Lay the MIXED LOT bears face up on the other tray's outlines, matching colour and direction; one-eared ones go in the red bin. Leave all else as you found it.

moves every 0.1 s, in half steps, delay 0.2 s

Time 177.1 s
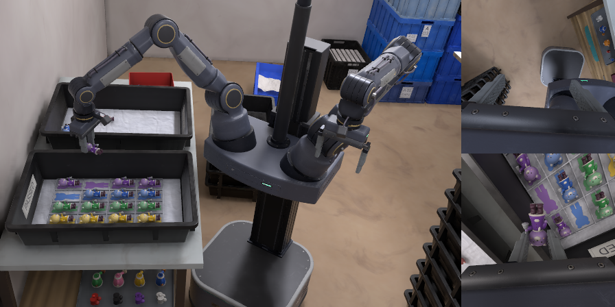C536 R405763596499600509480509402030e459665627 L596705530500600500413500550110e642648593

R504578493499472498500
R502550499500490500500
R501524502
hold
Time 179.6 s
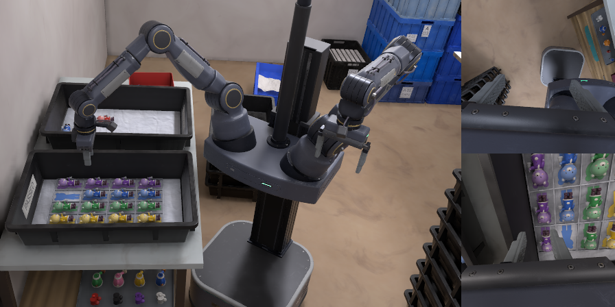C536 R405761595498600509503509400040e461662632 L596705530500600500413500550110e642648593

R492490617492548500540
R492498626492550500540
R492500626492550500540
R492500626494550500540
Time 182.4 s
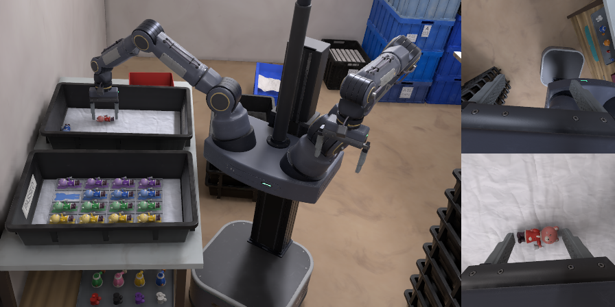C536 R398792694502599486401500483081e446684668 L595705530500600500413500550110e642648593

hold
hold
R502494499
R502480499500500500492
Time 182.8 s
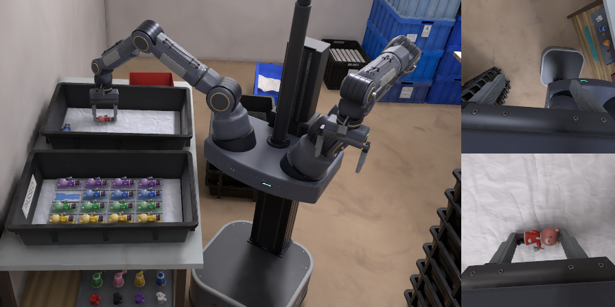C536 R398792694502599486401500483070e446684668 L595705530500600500413500550110e642648593

R502460499
R503434489
R506414471
R509410439
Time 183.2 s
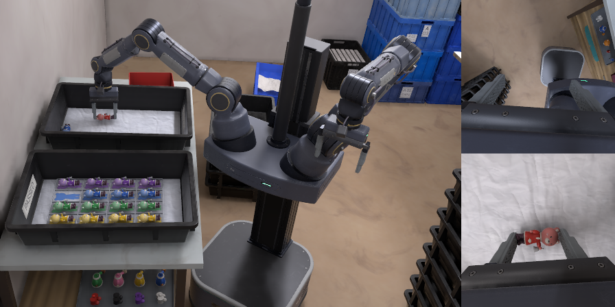C536 R398787694502599486401499483070e449679667 L595705530500600500413500550110e642648593

R513422406
R515438383499502498500
R516454374
R518468373
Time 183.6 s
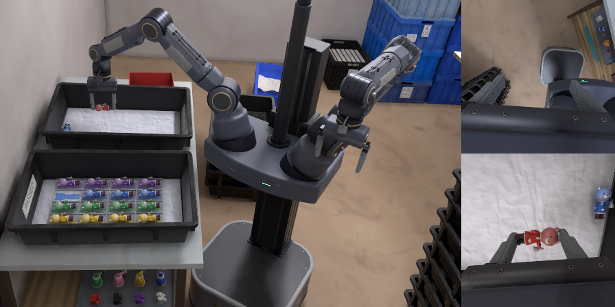C536 R400770679502599486401499483070e458665658 L595705530500600500413500550110e642648593

R516476368500500500500
R516482368500502500500
R516486368e519482459
R518488365
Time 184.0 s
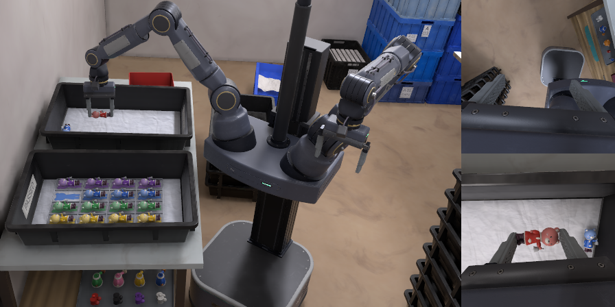C536 R403763651502599487401500484070e464658650 L595705530500600500413500550110e642648593

R516492366
R519496369500502500500
R517498369
R518498365
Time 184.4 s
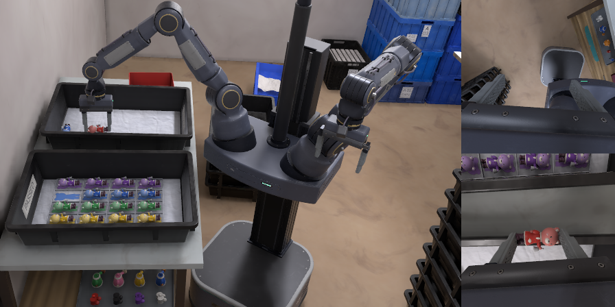C536 R406762623502599487401500485070e466656641 L595705530500600500413500550110e642648593

R516500366498502501500
R516504368
R518506367
R518508367500502500500
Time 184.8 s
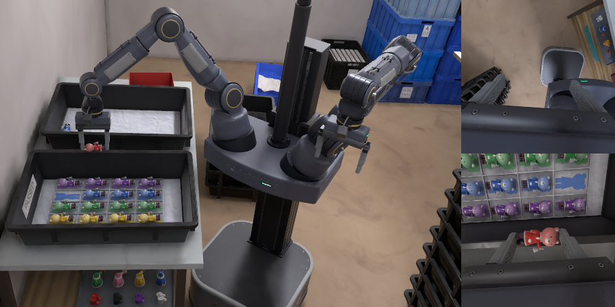C536 R410762595502599487401500487070e465659630 L595705530500600500413500550110e642648593

R517512371
R516518368
R516524368e500552412
R516532374498502501500
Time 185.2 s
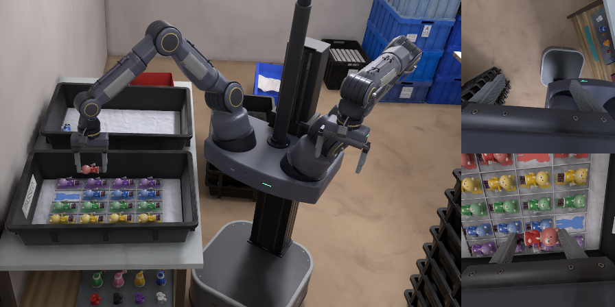C536 R413764566502599487401500487070e464666613 L596705530500600500413500550110e642648593

R516542380
R513556400
R508566424
R504558459
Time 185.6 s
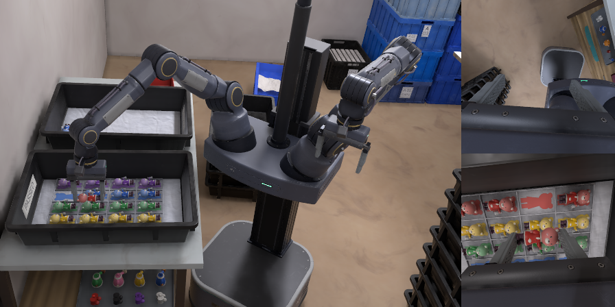C536 R417772540502599487401500488070e464680596 L596705530500600500413500550110e642648593

R503544482
R501522496
hold
hold
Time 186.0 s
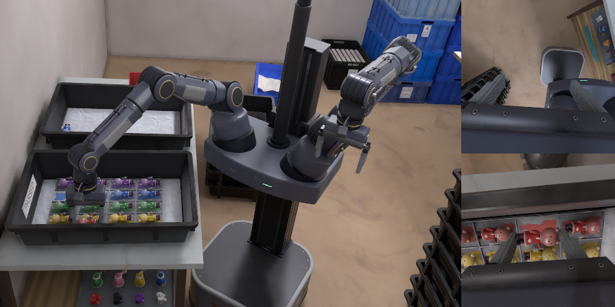C536 R418784532502599486401500488070e463689591 L596705530500600500413500550110e642648594

hold
hold
hold
R499500504
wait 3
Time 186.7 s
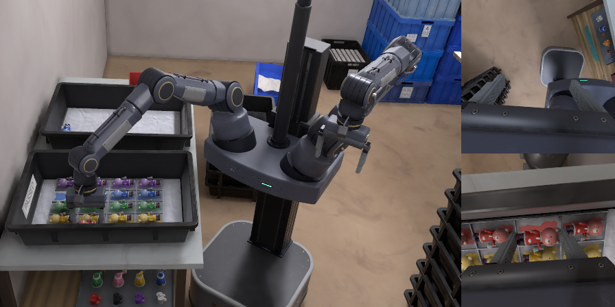C536 R417784532502599486401500488070e463689591 L596705530500600500413500550110e642648593

R502518501
R502538501
R502540501
R501526502500500500511
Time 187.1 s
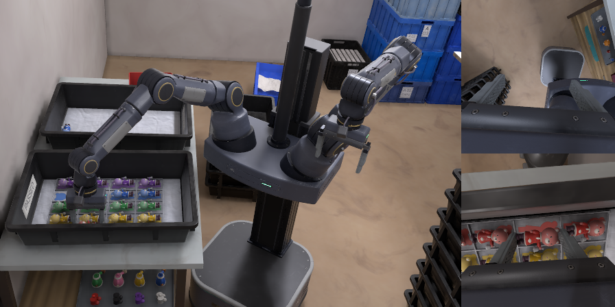C536 R418788532502599486401500488070e462691590 L596705530500600500413500550110e642648593

R501512502
hold
hold
R501496502
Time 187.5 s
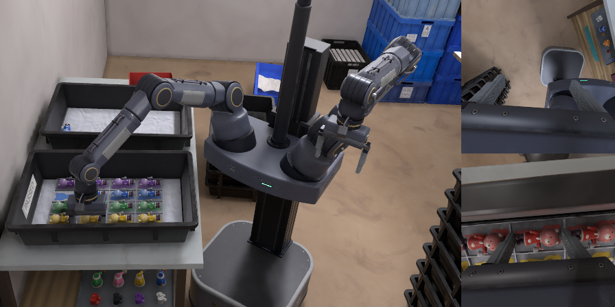C536 R417792532502599486401500488081e461693589 L596705530500600500413500550110e642648593

R501482502
R501462504
R498434513500502500500
R491414526500506500500
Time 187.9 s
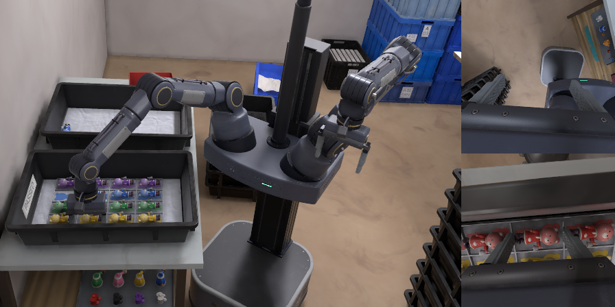C536 R417788532502599486401500488081e462691590 L596705530500600500413500550110e642648593

R479408556500514500500
R470418588502522499500
R460438610504532499500
R455454620504540499500e504450553
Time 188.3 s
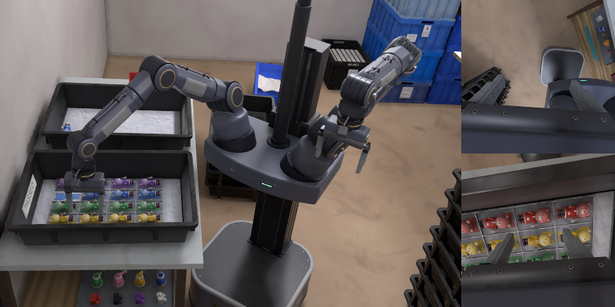C536 R413771543500599487400500498081e463677599 L596705530500600500413500550110e642648593

R454468625504544499500
R453474629504544499500
R453482627502544499500
R453486627502544499500
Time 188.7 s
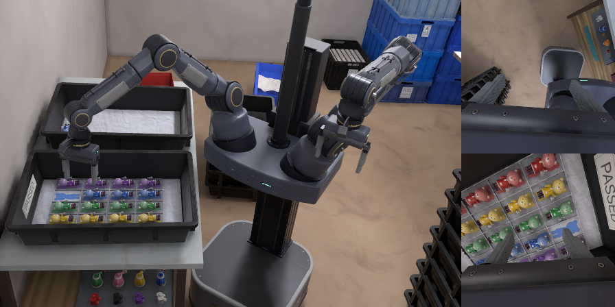C536 R404763568497599489404501528081e464668611 L596705530500600500413500550110e642648593

R453492627502544499500
R453494629502544501500
R453496627502544501500
R455498627501544502500
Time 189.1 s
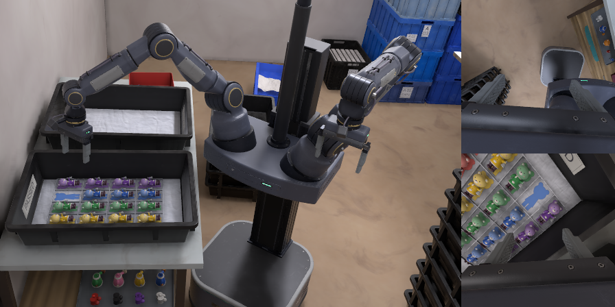C536 R393762595494599492418500558081e462665622 L596705530500600500413500550110e642648593

R453498629501544502500
R453498629501542502500
R453498627501542502500
R453500629499544502500
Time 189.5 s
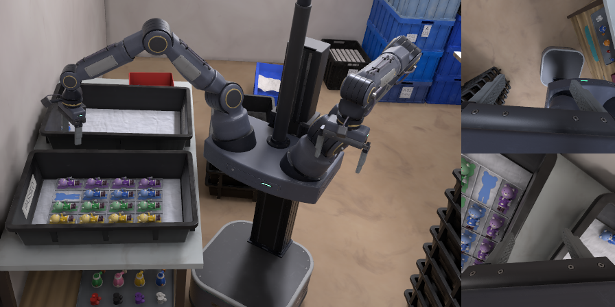C536 R383761622491599494440499580081e457666630 L596705530500600500413500550110e642648593

R456502624499544502500e467532529
R455508627499544502500
R457526620499540502500
R461546612499536504500
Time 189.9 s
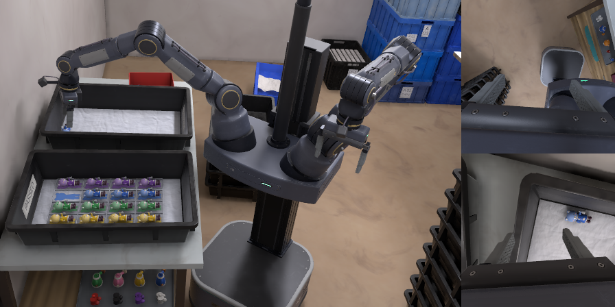C536 R373762649489599497469500595081e450673637 L595705530500600500413500550110e642648593

R470566588499526504500
R481576556499516502500
R492568528
R497546509501502502500
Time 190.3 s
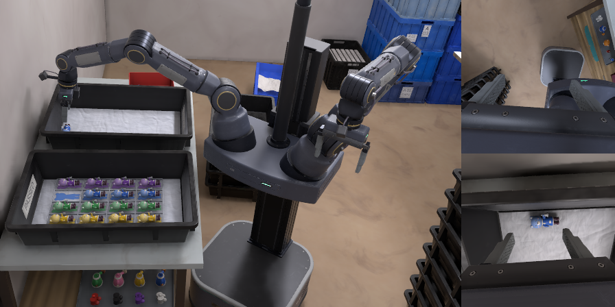C536 R366775668487599498489500599081e441686645 L595705530500600500413500550110e642648593

R501520502
R502506501
hold
hold
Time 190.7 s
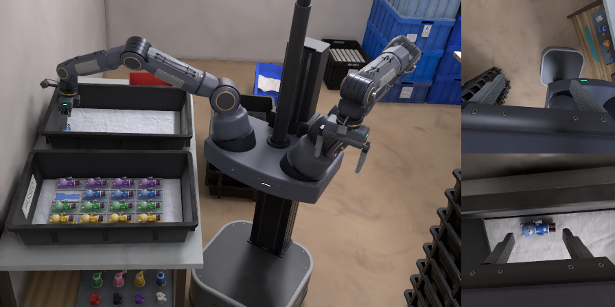C536 R365782669486599499490500600081e440690646 L595705530500600500413500550110e642648593

hold
hold
R504496499
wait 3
R498520501
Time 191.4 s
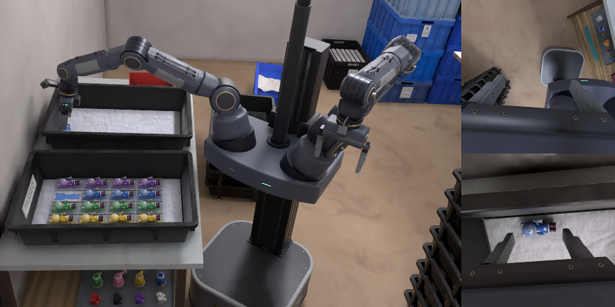C536 R365782669486599499490500599081e440690645 L595705530500600500413500550110e642648593

R496542499
R498550499500498500500
R500538500500498500484
R502518501
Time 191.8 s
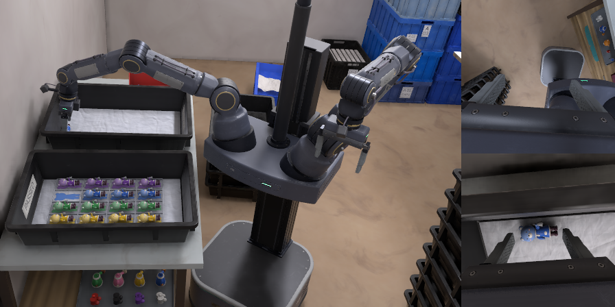C536 R365789669486599499489500599081e438695646 L595705530500600500413500550110e642648593

R502504501
hold
hold
hold
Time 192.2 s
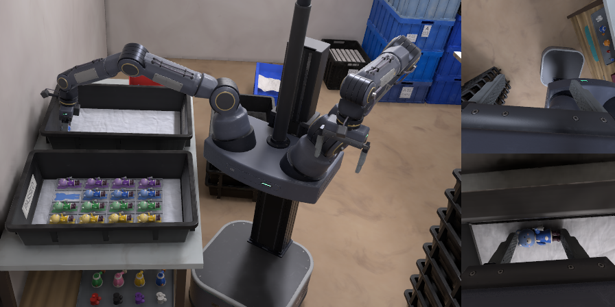C536 R365792669486599499489500599071e437696646 L595705530500600500413500550110e642648593

R502494499
R502480499500500500492
R502460499
R503432497500504500500
R506408486500510500500
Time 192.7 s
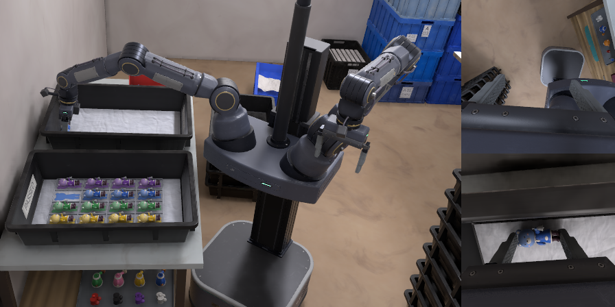C536 R364788669486599499489500599070e438694646 L595705530500600500413500550110e642648593

R513394459499524498500
R522400428499538496500e534440441
R528422400499550496500
R532448384499556496500
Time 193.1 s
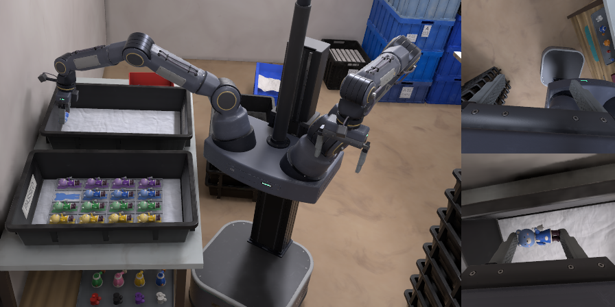C536 R367769661487599500506500600070e444682639 L595705530500600500413500550110e642648593

R536472376499558496500
R535486374499558496500
R536496372501558498500
R536498370501560498500
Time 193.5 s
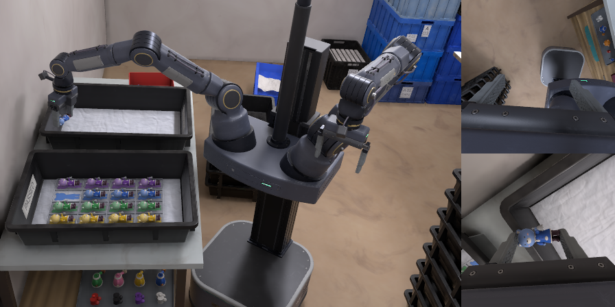C536 R373761635491599504545501589070e452675623 L595705530500600500413500550110e642648593

R536498372502560499500
R536500372501560502500
R536506370501560502500
R533514373502558501500
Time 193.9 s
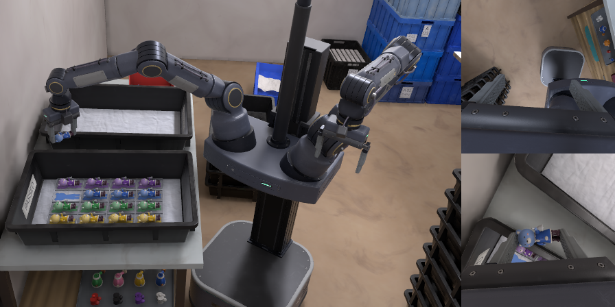C536 R381761608494599509578499562070e458677606 L595705530500600500413500550110e642648593

R533534381502558501500
R531554388502556501500
R523572418502542501500e505572448
R517582445501528502500
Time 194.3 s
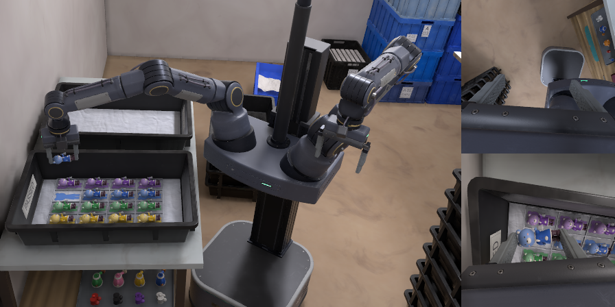C536 R388768582498599513597499525070e462688592 L596705530500600500413500550110e642648593

R509568474499516502500
R503548491
R500524500
hold
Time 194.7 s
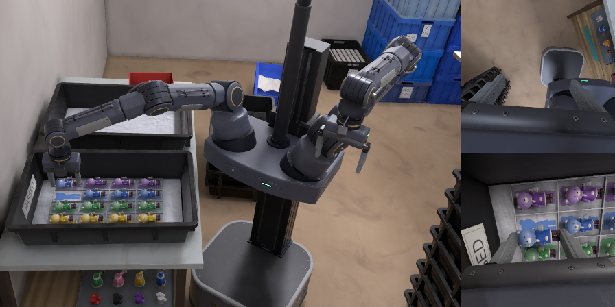C536 R390783574498599514599500511070e462698587 L596705530500600500413500550110e642648594

hold
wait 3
R501498504
hold
R501498502
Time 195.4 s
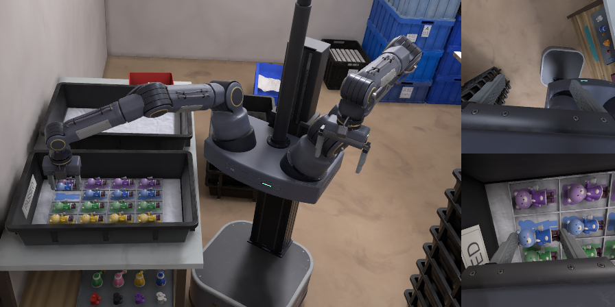C536 R390784574498599514599500511070e461699587 L596705530500600500413500550110e642648593

hold
hold
R502522501
R502542501502500499500
R501542502
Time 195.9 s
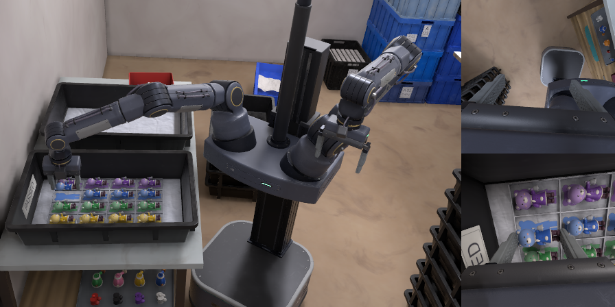C536 R389784574498599513599500511070e461700587 L596705530500600500413500550110e642648593

R500526500500500500511
R501512502
hold
hold
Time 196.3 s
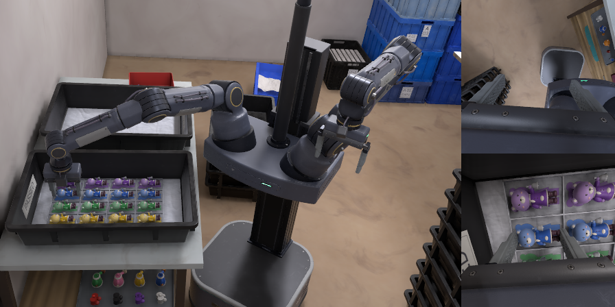C536 R389792574499599514599500511071e460704586 L596705530500600500413500550110e642648593

R502496501
R502482501
R500462500
R502432499498496501500
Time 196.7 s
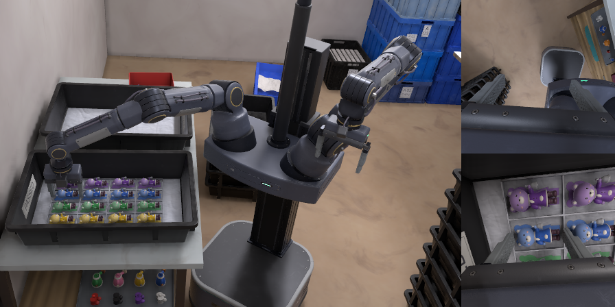C536 R390792574499599514599500511081e460703586 L596705530500600500413500550110e642648593

R506404498498490499500
R515382495497478497500
R527374492494466495500
R547378484492460494500e548416513
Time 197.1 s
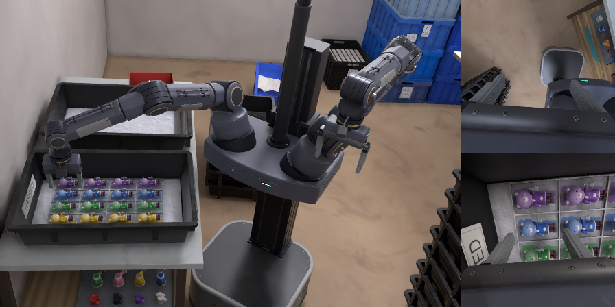C536 R390776574498599513599499517081e463692588 L596705530500600500413500550110e642648593

R566390478494458494529e560418513
R591416468494456495500e574418511
R612442462493456496500
R625470458493456496500
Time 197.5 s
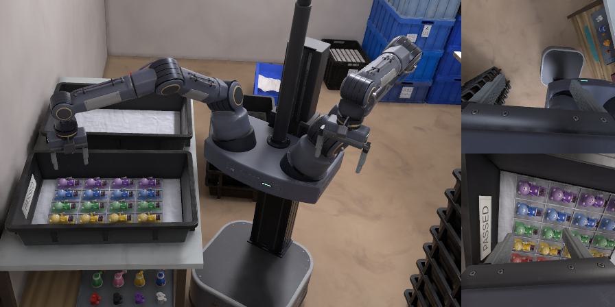C536 R401752570499600508589498545083e476673592 L596705530500600500413500550110e642648593

R623490458493458496500
R616498461495464497500
R603498467496472499500
R577498477498484499500
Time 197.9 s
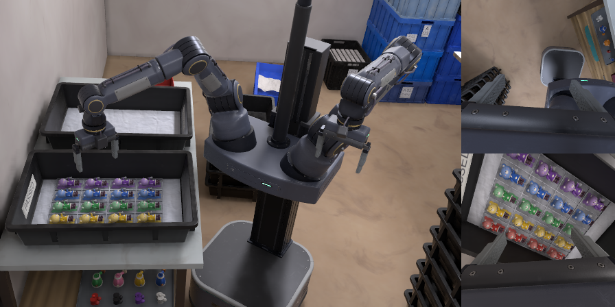C536 R426747561500600502571499570110e493660596 L596705530500600500413500550110e642648593

R552500484
R524500495
hold
hold
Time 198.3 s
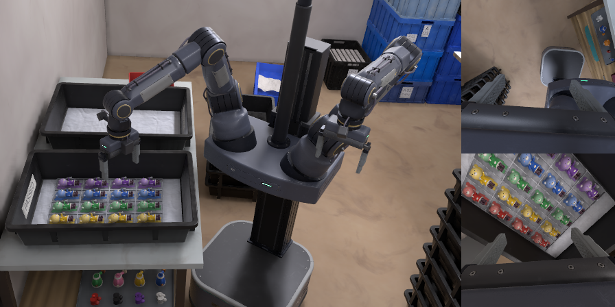C536 R441747556500600500564500577110e499656597 L596705530500600500413500550110e642648593

hold
hold
hold
hold
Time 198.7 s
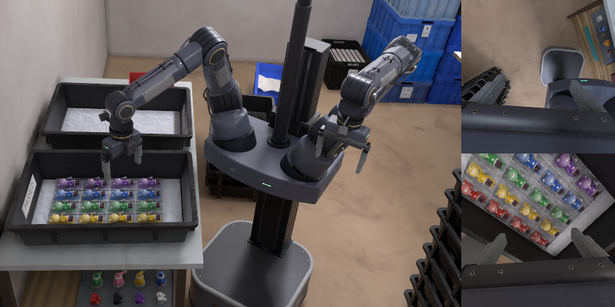C536 R441747556500600500564500577110e499656598 L596705530500600500413500550110e642648593

hold
hold
hold
hold
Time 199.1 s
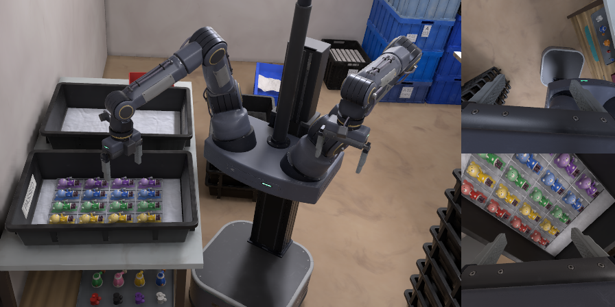C536 R441747556500600500564500577110e499656598 L596705530500600500413500550110e642648593

done
